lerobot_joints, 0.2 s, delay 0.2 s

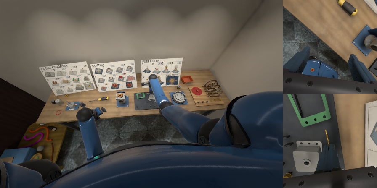R joints 1 31 55 0 -85 98, 612 -223 38, 0 0 -100, 99 -15 0, 2. L joints 6 -12 132 0 -99 -160, 418 250 174, 37 4 -93, 40 -91 13, 94. Torso joints 791. Base. Camera 99 -15 863, 53 -11 -84, -21 -98 0
{"right_j1.pos": 0.9, "right_j2.pos": 30.7, "right_j3.pos": 55.0, "right_j4.pos": 0.1, "right_j5.pos": -85.4, "right_j6.pos": 97.7, "right_grip.pos": 2, "left_j1.pos": 5.8, "left_j2.pos": -11.5, "left_j3.pos": 132.0, "left_j4.pos": 0.1, "left_j5.pos": -98.5, "left_j6.pos": -160.4, "left_grip.pos": 100, "t1.pos": 791.2, "forward.pos": 0.0, "left.pos": 0.0, "turn_left.pos": 0.0}

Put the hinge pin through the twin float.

{"right_j1.pos": -4.9, "right_j2.pos": 28.0, "right_j3.pos": 71.2, "right_j4.pos": 0.2, "right_j5.pos": -99.4, "right_j6.pos": 103.0, "right_grip.pos": 0, "left_j1.pos": 5.8, "left_j2.pos": -11.5, "left_j3.pos": 131.9, "left_j4.pos": 0.1, "left_j5.pos": -98.5, "left_j6.pos": -160.5, "left_grip.pos": 100, "t1.pos": 791.2, "forward.pos": 0.0, "left.pos": 0.0, "turn_left.pos": 0.0}
